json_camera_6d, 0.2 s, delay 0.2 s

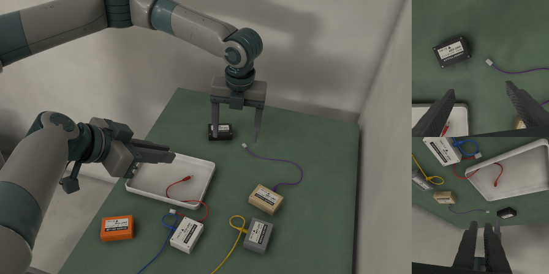R -87 37 781, 62 13 77, -59 -57 57, 14. L 78 -8 962, 0 71 71, 98 14 -13, 92. Camera 758, 0 -71 -70
{"right": {"position": [-0.087, 0.037, 0.781], "rotation": [-0.514, 0.813, 0.273, -0.593, -0.567, 0.573], "gripper": 0.014}, "left": {"position": [0.078, -0.008, 0.962], "rotation": [0.191, -0.693, 0.695, 0.982, 0.135, -0.135], "gripper": 0.092}}

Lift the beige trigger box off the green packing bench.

{"right": {"position": [-0.090, -0.037, 0.654], "rotation": [-0.563, 0.761, 0.322, -0.475, -0.617, 0.627], "gripper": 0.014}, "left": {"position": [0.132, 0.086, 0.867], "rotation": [0.541, -0.593, 0.596, 0.841, 0.374, -0.390], "gripper": 0.092}}
